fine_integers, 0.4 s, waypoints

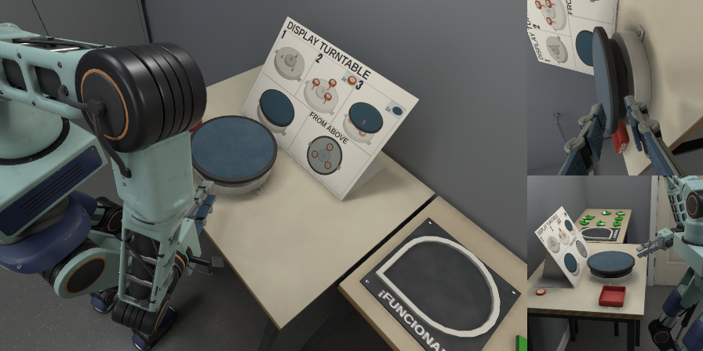R 189 -280 83, 93 28 -25, -18 -25 -95, 28. Base. Camera -123 -563 696, 55 27 -79, 52 -85 8
18874,-28045,8254,-16698,10073,-10122,2796,0,0,0

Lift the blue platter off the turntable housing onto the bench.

18874,-25671,6654,-13501,11110,-11091,2797,-10,-3,0
